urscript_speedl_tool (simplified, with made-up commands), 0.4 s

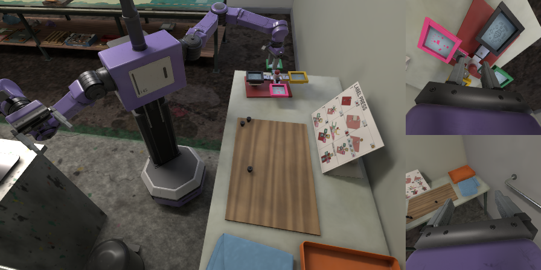R -457 490 410, 76 36 -54, -57 -3 -82, 94. L 368 794 1172, 0 100 0, -34 0 94, 39. Base. Camera 986, -4 77 63, 100 5 0

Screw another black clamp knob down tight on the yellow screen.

right: speedl(in_tool([0.000, 0.000, 0.000, 0.00, 0.00, 0.00]), a=5)
right: rq_move(0)
left: speedl(in_tool([0.181, -0.132, 0.057, 0.00, -0.01, -0.66]), a=5)
left: rq_move(148)
set_base([0.000, 0.000, 0.000])
